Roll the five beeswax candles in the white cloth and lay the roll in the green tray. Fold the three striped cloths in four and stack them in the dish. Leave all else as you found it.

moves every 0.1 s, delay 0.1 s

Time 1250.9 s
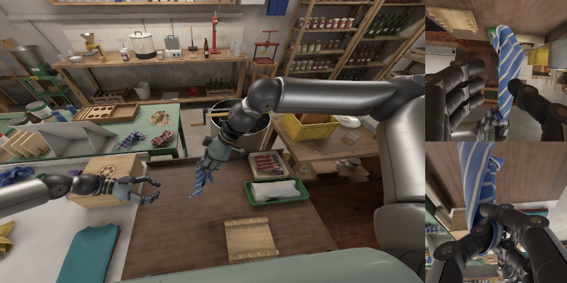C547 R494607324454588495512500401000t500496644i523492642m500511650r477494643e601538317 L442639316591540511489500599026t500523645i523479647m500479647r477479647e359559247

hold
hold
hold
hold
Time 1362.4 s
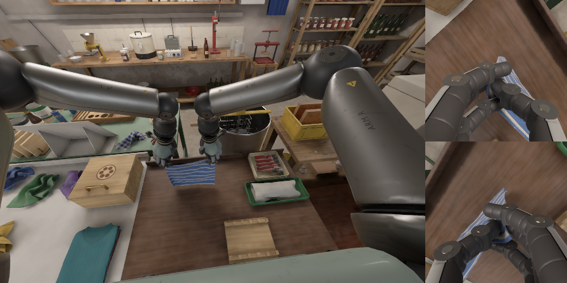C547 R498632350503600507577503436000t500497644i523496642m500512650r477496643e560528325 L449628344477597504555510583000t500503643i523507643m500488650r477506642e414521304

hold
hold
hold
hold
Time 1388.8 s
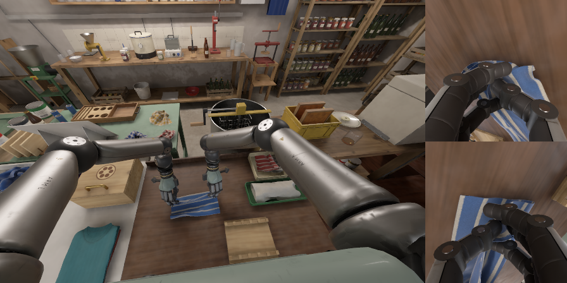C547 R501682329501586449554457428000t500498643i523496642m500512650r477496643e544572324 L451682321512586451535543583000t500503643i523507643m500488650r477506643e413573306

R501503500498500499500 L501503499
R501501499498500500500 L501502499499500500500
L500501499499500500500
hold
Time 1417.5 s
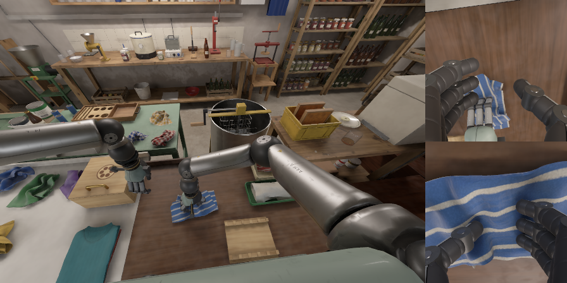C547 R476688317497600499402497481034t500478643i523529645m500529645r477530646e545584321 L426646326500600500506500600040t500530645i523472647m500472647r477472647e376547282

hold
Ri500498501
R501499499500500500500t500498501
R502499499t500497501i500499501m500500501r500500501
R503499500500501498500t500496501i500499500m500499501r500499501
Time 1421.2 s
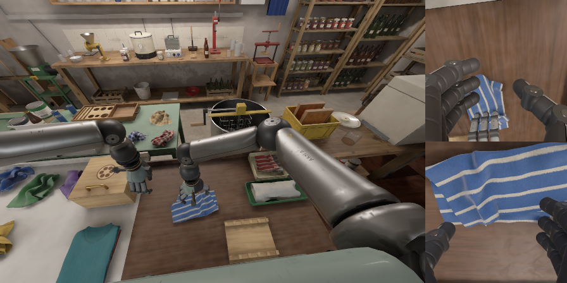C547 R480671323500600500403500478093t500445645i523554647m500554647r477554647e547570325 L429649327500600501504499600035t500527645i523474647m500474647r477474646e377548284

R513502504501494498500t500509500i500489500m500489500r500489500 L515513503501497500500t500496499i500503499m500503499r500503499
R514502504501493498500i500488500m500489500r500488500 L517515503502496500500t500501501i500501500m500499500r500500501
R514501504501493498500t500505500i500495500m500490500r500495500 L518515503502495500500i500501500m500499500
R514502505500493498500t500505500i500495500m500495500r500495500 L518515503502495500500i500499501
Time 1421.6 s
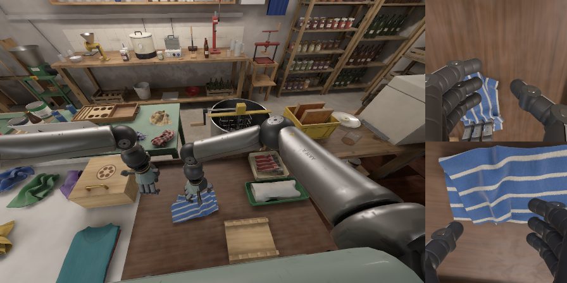C547 R485672325503600502405503468072t500452645i523542647m500542647r477542647e550569326 L435655329500600503498497600033t500526645i523476646m500476646r477475647e381553288

R514503505500493497500t500507500i500496500m500496500r500496500 L517516502502496500500i500499500
R514503504501493497500t500498500i500498500m500499500r500498500 L517516503502496500500t500498500i500501500m500501500r500502499
R512503504501493498500t500505499i500494499m500494499r500494499 L517516502502496500500t500497499r500503499
R510504504501494499500t500502500i500498500m500497500r500498500 L517516502502497501500t500494498i500503499m500503499r500504498
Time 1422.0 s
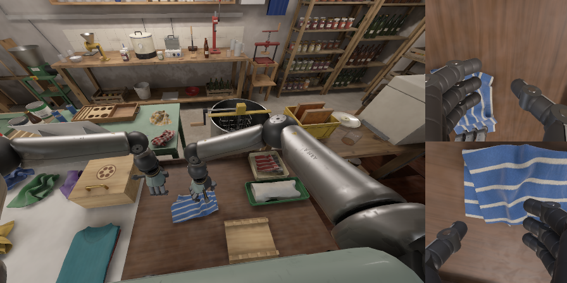C547 R491673328506600503409507458066t500455645i523539647m500538647r477539647e552569326 L442663330500600505491495600033t500526645i523476647m500476646r477476647e387558293

R509505503501495499500t500506500i500495500m500494500r500495500 L517516502502497501500t500499500i500501500m500500501r500501500
R509505503501496498500t500508500i500493500m500493500r500493500 L517516501501497500500t500497500i500502500m500501500r500501500
R508505503501496498500t500510500i500490500m500490500r500490500 L516516501501497500500t500502501i500500501r500499501
R507506503501496499500t500512500i500488500m500489500r500488500 L516516501502497500500
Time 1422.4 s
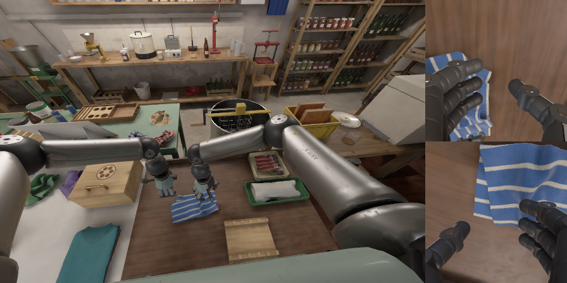C547 R494676330508600505413510452051t500463645i523532646m500531647r477531647e552569326 L449671332499600507487493599029t500523644i523477646m500476647r477477646e393563297

R507506504501496499500t500512500i500495500m500495500r500495500 L516516501502497500500
R507506504500496499500t500505500i500495500m500495500r500495500 L516516501502497500500t500501500e515510508
R507505502500496499500t500505500m500498500 L514515502502498500500
R506505502501496499500t500504499m500497500 L513513501501498500500
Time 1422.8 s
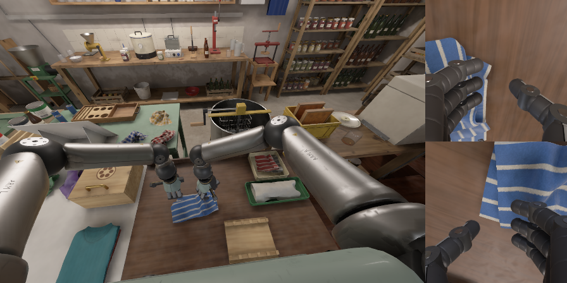C547 R497679331510599506416511447035t500472645i523524647m500524647r477524647e553570326 L455678333498600509483490598030t500525645i523477647m500477646r477477647e399568301

R504503501t500511497i500495499m500495499r500495499 L510509500
R503502500500499500500t500503500i500499500m500499500r500499500 L507506500501499500500
R502501500500499500500t500504500i500498500m500498500r500498500
Rt500497501i500501500m500502500r500501500 L501500499
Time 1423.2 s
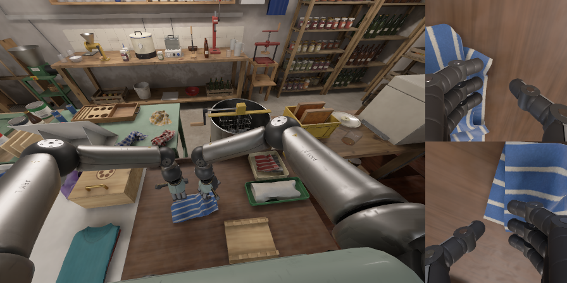C547 R498680332510599507418512444026t500477644i523522646m500521646r477522646e553570326 L458681333498599510481490598030t500525645i523477647m500477646r477477647e402571302

Ri500501500m500502500r500501500
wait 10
R501500499 L502500499
R501501499 L502501500
R500503499 L503503500
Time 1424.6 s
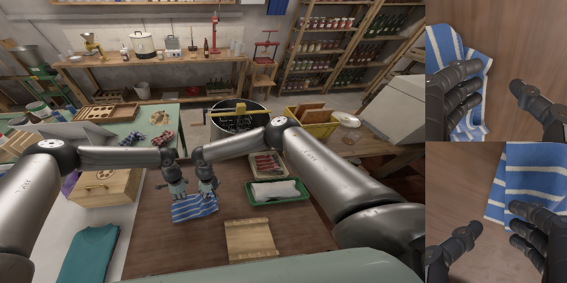C547 R498680332510599507418512444030t500475645i523523646m500523646r477523646e553570326 L459681333498599510481490598030t500525645i523477647m500477646r477477647e402571302

R500504499 L504505500
R500505499 L505506501
R500506499e495502499 L505506501
R501506499 L505506501
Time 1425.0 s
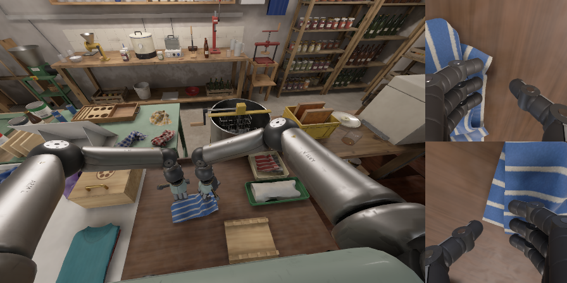C547 R498683332510599507418512445030t500475645i523523646m500523646r477523646e552572326 L460684334498599510481490598030t500525645i523477647m500477646r477477647e405573303

R501504499 L504505501
R500503498 L503503500
R500502499 L503502500
hold
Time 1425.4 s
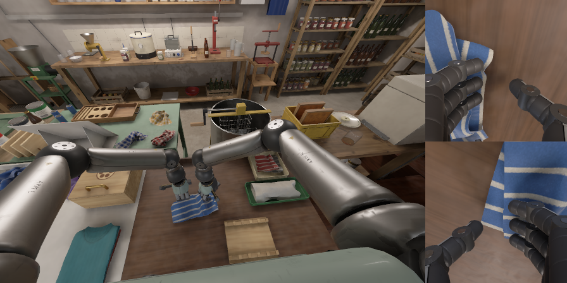C547 R498685332510599507418512445030t500475645i523523646m500523646r477523646e551573325 L461686335498599510481490598030t500525645i523477647m500477646r477477647e406574303

hold
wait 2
L500500499
L500501499
L501502499
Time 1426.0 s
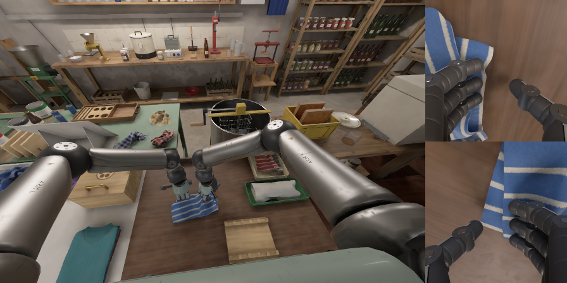C547 R498685332510599507418512445030t500475645i523523646m500523646r477523646e551573325 L462687335498599510481490598030t500525645i523477647m500477646r477477647e406575303

L501502499
hold
L500501499
L500501500
L500501500
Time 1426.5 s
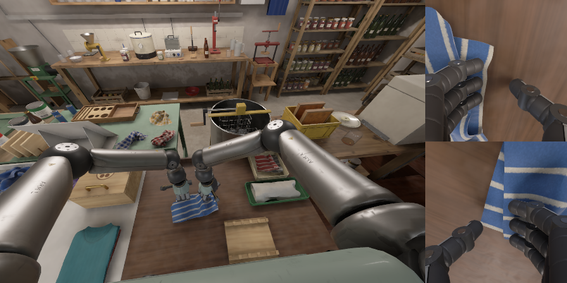C547 R498685332510599507418512445030t500475645i523523646m500523646r477523646e551573325 L462688335498599510481490598030t500525645i523477647m500477646r477477647e407575303

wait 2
Li500500499
hold
L500501499
Li500499500
hold
R500500499 L500501499
Li500500501m500500501
R501501499
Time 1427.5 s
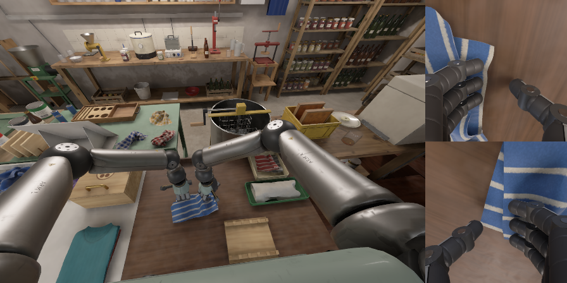C547 R498685332510599507418512445030t500475645i523523646m500523646r477523646e551573325 L462688335498599510481490598030t500525645i523477646m500477646r477477646e407575303

hold
R501501500
L500502500
R501501499
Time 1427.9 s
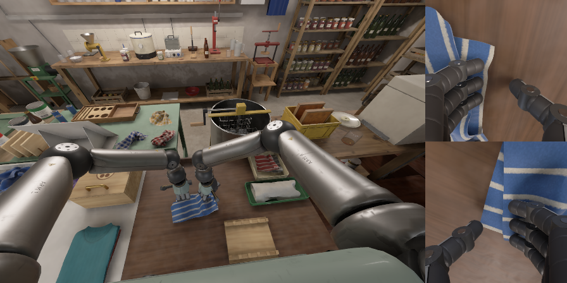C547 R498686332510599507418512445030t500475645i523523646m500523646r477523646e551573325 L462688335498599510481490598030t500525645i523478646m500477647r477477646e407575303

L500501499i500499500
R501501499
R502501499500501500500
R503501499500503500500 Li500498501m500499501
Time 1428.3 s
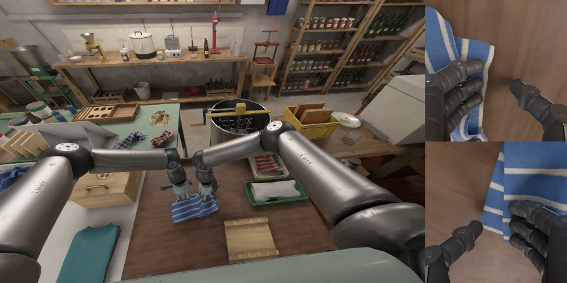C547 R498687332510599507418512445030t500475645i523523646m500523646r477523646e551574325 L462688335498600510481490598029t500525645i523478646m500478647r477477646e407575303

R505500499501504500500
R505501499501504500500
R505501498500504500500 Lm500498500
R506501498500504500500
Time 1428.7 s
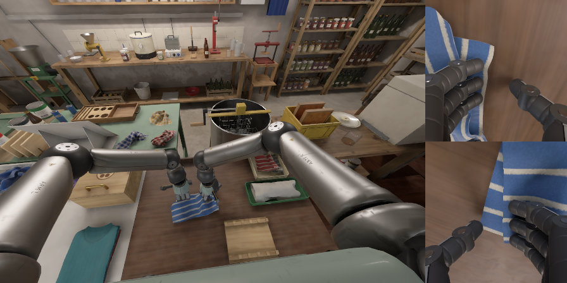C547 R499687332510599507414512450030t500475645i523522646m500523646r477522646e553574325 L462688335498599510481490598030t500525645i523477647m500477647r477477647e407575303

R506501498500504500500
R506500498500504500500i500501501r500501501
R506500498500504500500m500500501 Lr500499500
R505501498500504500500
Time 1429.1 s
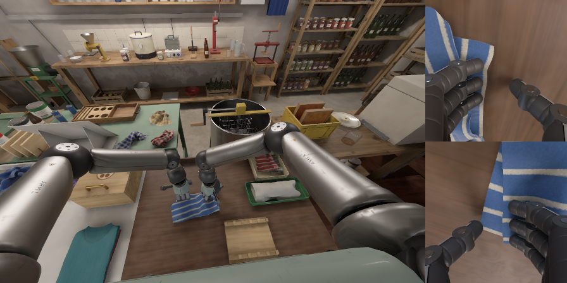C547 R502687332510599506412512455030t500475645i523523646m500523646r477523646e555575325 L462688335498599510481490598030t500525645i523477647m500477646r477477647e407575303

R505501498500504499500
R506501498500505499500 Lr500499501
R505501499
R504501499500501500500
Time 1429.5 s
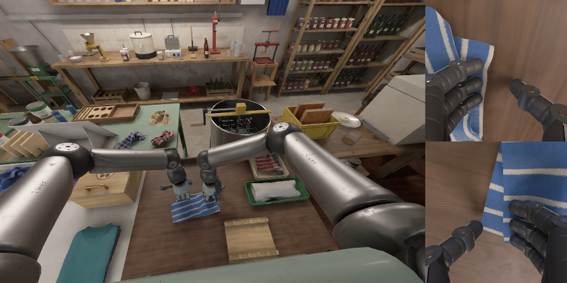C547 R503687332511599505409512461030t500475645i523523647m500523647r477523647e557575325 L462688335498599510481490598030t500525645i523477647m500477646r477477647e407575303

L500502499
Li500498500
L500501499
hold
R501500500 Li500498501m500499501
R502500499500501499500m500500499
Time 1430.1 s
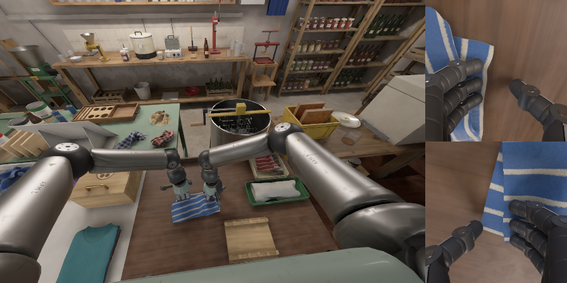C547 R504687331511599505409512461030t500475645i523523647m500523647r477523647e557575325 L462688335498599510481490598030t500525645i523477646m500477646r477477647e407575303

R504500499500502499500 L500502499
R505500498500503500500
R505500498500503500500 L500501499
R505500499500504500500 Lr500499500
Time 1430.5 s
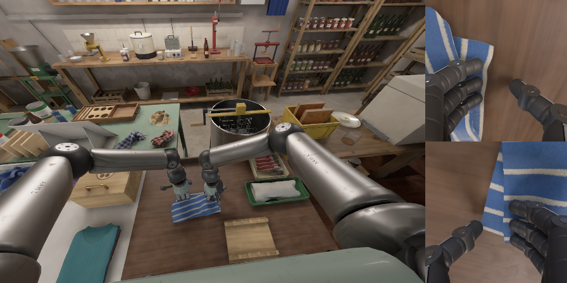C547 R505687331511599504407512464030t500475645i523523647m500523646r477523647e559575325 L462688335498599510481490598030t500525645i523477647m500477647r477477647e407575303

R505500499500504500500m500500501
R505500499500503500500i500500499
R505500498500503500500r500500499
R505500498500503500500 Li500499500m500500499
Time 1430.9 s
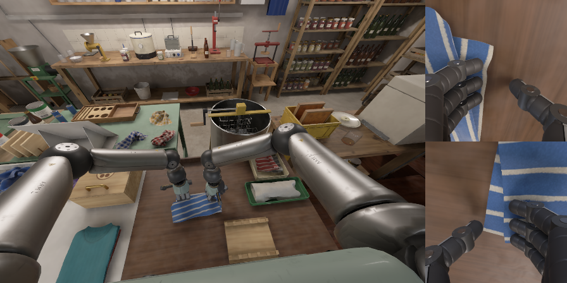C547 R507687331511599504406512469030t500475645i523523647m500523647r477523647e561576325 L462688335498599510481490598030t500525645i523477647m500477647r477477647e407575303

R505500498500503499500 Lm500500499
R505500498500504499500 L500502499
R505500498500504500500r500499500
R504500498m500500499
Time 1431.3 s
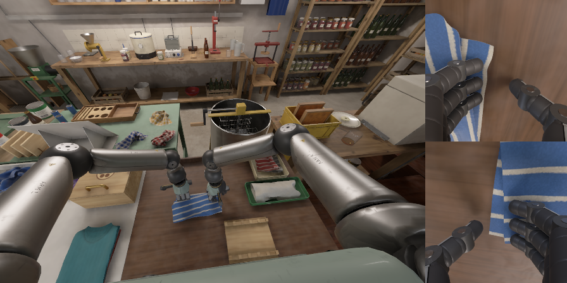C547 R509687330512599503404512475030t500475645i523523646m500523647r477524646e562576325 L462688335498599510481490598030t500525645i523477646m500477646r477477646e407575303

R502500499500501500500
L500501499
Ri500500501
hold
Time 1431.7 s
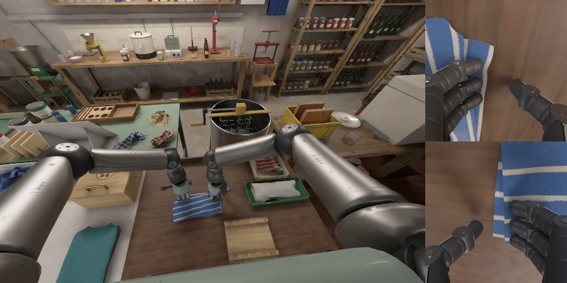C547 R510687330512599503404512476030t500475645i523523647m500523646r477523646e563576325 L462688335498599510481490598030t500525645i523477646m500477646r477477646e407575303

Rm500500501r500500501 L500502499i500499501m500500501
hold
L500501499
R502501499500501500500
R503501499500502500500
R505500498500503500500
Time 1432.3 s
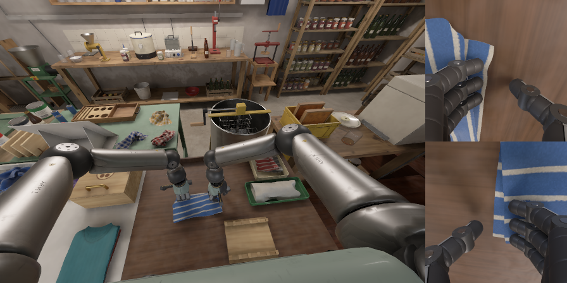C547 R510687330512599503403512477030t500475645i523523647m500523647r477523647e563576325 L462688335498599510481490598030t500525645i523477647m500477647r477477646e407576303

R506500498500503500500
R505501498500503500500
R505501497500503499500
R505500497500503499500i500500499m500500499
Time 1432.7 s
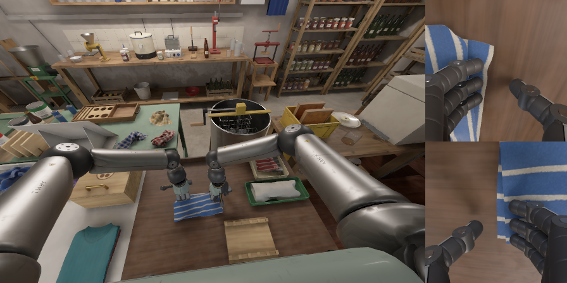C547 R512687330512599502402512482031t500475645i523523647m500523647r477523647e565576325 L462688335498599510481490598030t500525645i523477647m500477647r477477646e407575303

R505500497
R504500498500502500500
hold
hold
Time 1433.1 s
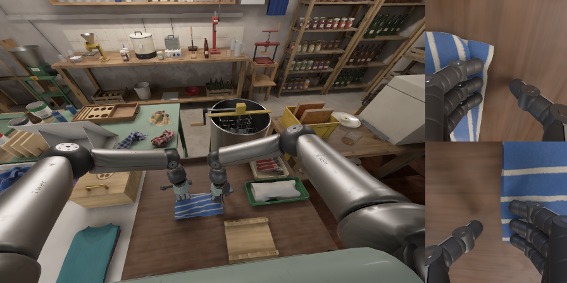C547 R513687329512599502402512485030t500475645i523523646m500523646r477523647e566577325 L462688335498599510481490598030t500525645i523477647m500477647r477477646e407575303

Rr500499499
hold
R501499499t500498500i500502500m500502500r500502499 L500501499t500501500i500498501m500498500r500498501
R500497499i500502501m500502501 L500498500i500497501
R500494500 L500495500
R500491499 L500491500501500500500i500498500r500499500
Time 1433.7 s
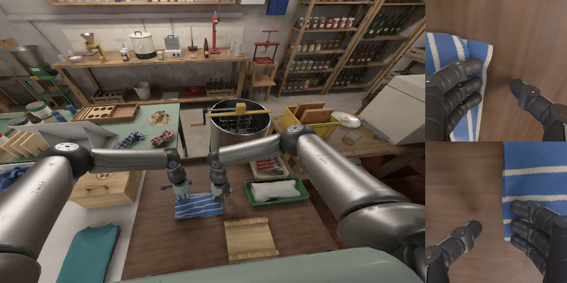C547 R513686329512599502402512485034t500474645i523525647m500525647r477525646e567576325 L462687335498599510481490598032t500525645i523475647m500476647r477476647e406575303

R500488498t500496500i500504500m500504500r500504501 L499487500501498500500t500503500i500497499m500497500r500497499
R499487497t500493501i500507500m500507500r500507501 L498485499500495500500t500507500i500495499m500494500r500494499
R499489497t500490501i500510500m500510500r500510501 L497487497500492500500t500510500i500492499m500491500r500491499
R500492497t500488500i500511500m500511500r500511500 L497489497500489500500t500512500i500490500m500489500r500489500
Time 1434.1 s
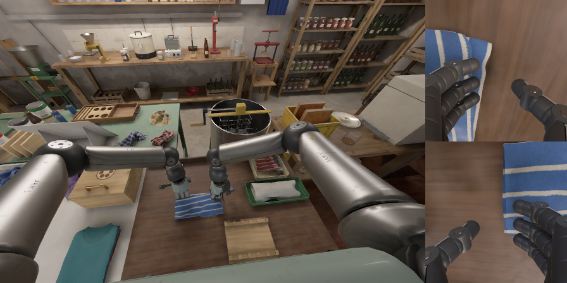C547 R513681329512599502402512485045t500469645i523530647m500531647r477530647e568573325 L461682335498599510474489596042t500530645i523471647m500471647r477471646e404572303

R500494497500501501500t500487500i500512500m500512500r500512500 L496492496499488500500t500512500i500488500m500488500r500488500
R499495496t500487500i500512500m500512500r500512500 L496493495499487500500t500513500i500488500m500488500r500488500
R499495496500500501500t500488500i500511500m500511500r500511500 L496493495500486500500t500513500i500487500m500488500r500488500
R499495496500500501500 L496493495500487500500i500491500
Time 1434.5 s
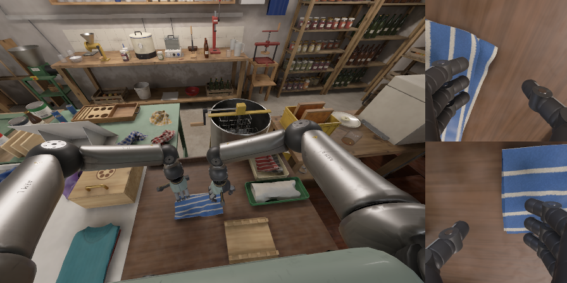C547 R513679327511599502402511485071t500455645i523544647m500544647r477544647e569572325 L459678334496600509455490589068t500543645i523457647m500457647r477457647e402572302

R500495496 L495493495499487500500
R500494496500500501500 L496493495499487499500
R499494496 L496493495500487499500
R499495496500501501500 L496493495500487500500
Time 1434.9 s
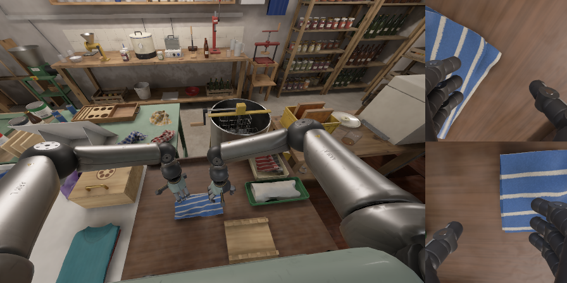C547 R512677326509600502402510485080t500451645i523547647m500548647r477547647e570572325 L457676332495600507438491578079t500549645i523452647m500453647r477453647e400572300

R499496496 L496493495499487500500
R500496496500500501500 L496493495499487500500
R499497496500500501500t500497500i500504500m500504500r500504500 L496494495499487500500t500503500i500497500m500497500r500497500
R499498496500500501500t500493500i500507500m500507500r500507500 L498496494500487500500t500507500i500494500m500493500r500493500
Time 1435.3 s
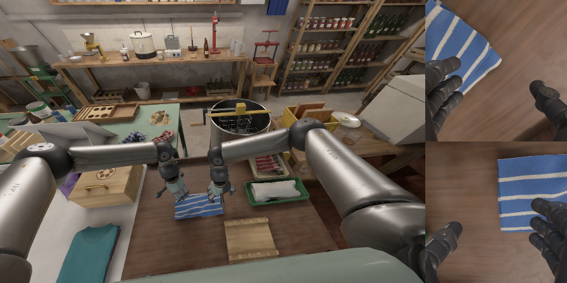C547 R512675325508600502401508486081t500450645i523548647m500548647r477548647e571571325 L455673330494600505424493564079t500549645i523452647m500452647r477452647e398572299

R499499496500500501500t500490500i500510500m500510500r500510500 L499499492500487500500t500510500i500491500m500490500r500490500e500497501
R500500496500501501500t500488500i500511500m500511500r500511500 L500502491500486499500t500512500i500489500m500489500r500489500e502493503
R500501496t500488500i500512500m500512500r500512500 L500503491500487499500t500512500i500488500m500488500r500488500e501495502
R500501497500500501500t500489500i500512500m500512500r500512500 L501503490500487499500t500513500i500488500m500488500r500489500
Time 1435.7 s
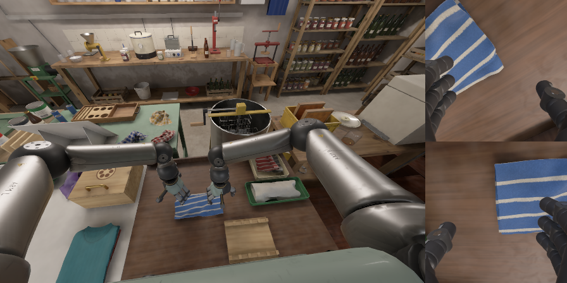C547 R511675323507600501401507487104t500439646i523560647m500560647r477560647e572571325 L455673326495600504412493547102t500560645i523440647m500440647r477440647e398570300

R499501497t500491500i500510499m500510499r500510499 L500503490500487500500t500510500i500490500m500490500r500490500
R499501496t500493499 L500503490500487500500t500507500
R499502496500501501500t500494500 L501504490499487499500t500506500
R499502496t500497499i500501500m500501500r500501500 L501504490499487499500t500503500i500499500r500499500
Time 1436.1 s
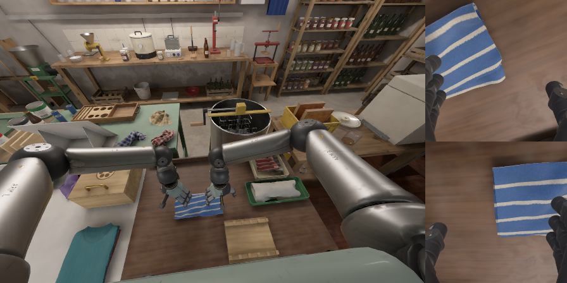C547 R511676322506600501401506487122t500430645i523570646m500570646r477570646e572572325 L455675322495600502404494529122t500570645i523430647m500430647r477430647e397572298

R499502496 L501503490500487499500t500501500
R499502496 L501503490500486499500
R499502496500500501500 L500503490500487500500
R499502496 L500503490500487500500
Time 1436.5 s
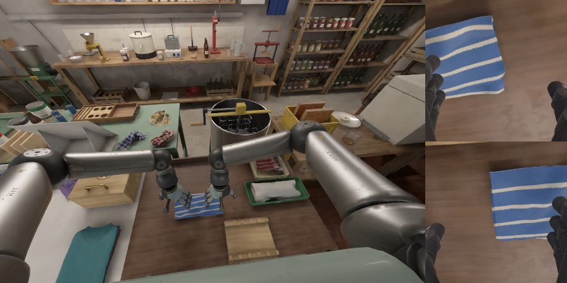C547 R510677321505600501401505488124t500429645i523570647m500570647r477570646e572573325 L455677318495600501400495508124t500571645i523430647m500430647r477430647e396575297

R500502496 L501503491500488499500
R500501497 L501503492500489499500
R500501498 L501502493500491500500
R500500498500501501500 L500501495500493500500
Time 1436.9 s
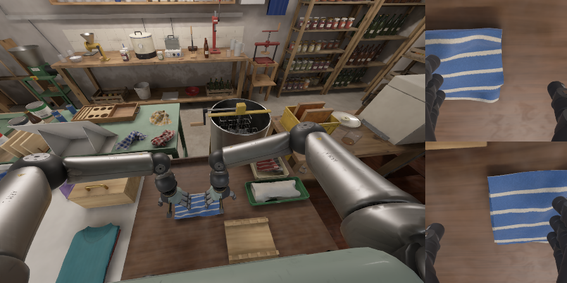C547 R510678320504600501401505488124t500429645i523570647m500570647r477570647e572574325 L455679315496600500400496491124t500571645i523430647m500430647r477430647e395577295

R500500498 L500501497500496500500
R500500499500500500500 L501500498
hold
hold
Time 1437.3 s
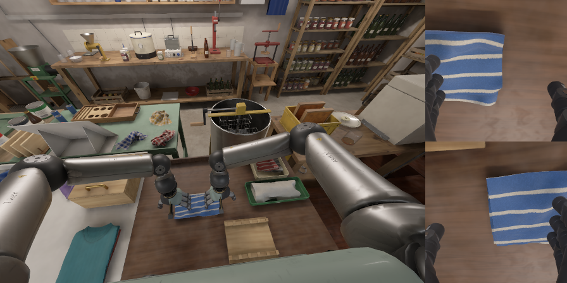C547 R510678320504600501401504488124t500429645i523570647m500570647r477570647e572574324 L455679314496600500401496488124t500571645i523430647m500430647r477430647e395578295

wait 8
R501501499 L500501499
R501502499 L501502499
R500505498 L501504499
R500507498 L502506499
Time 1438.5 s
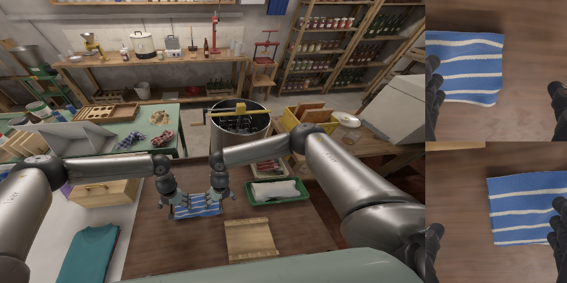C547 R510679320504600501401504488124t500429645i523570647m500570647r477570647e572575324 L455680314496600500401496488124t500571645i523430647m500430647r477430647e395578295

R500508499 L502508498
R500509499500500501500e498503499 L502508498
R500508498 L502507498
R500507498 L501506499
